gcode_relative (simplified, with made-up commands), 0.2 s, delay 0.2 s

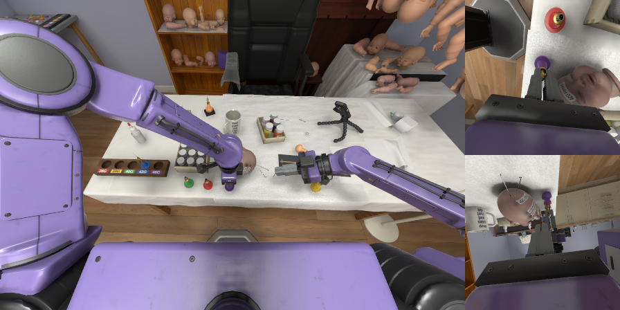R 361 -166 155, 8 86 -50, -100 10 0, 0. L 356 12 86, 0 0 -100, 100 1 0, 10. Base. Head 0 58. Camera 119 0 652, 53 0 -85, 0 -100 0

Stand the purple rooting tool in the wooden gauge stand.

T1 G91 G1 X0.4 Y6.5 Z0.7 A0.0 B0.0 C0.0 S0.3
T2 G91 G1 X7.6 Y24.4 Z35.7 A0.0 B-0.1 C15.5 S0.0
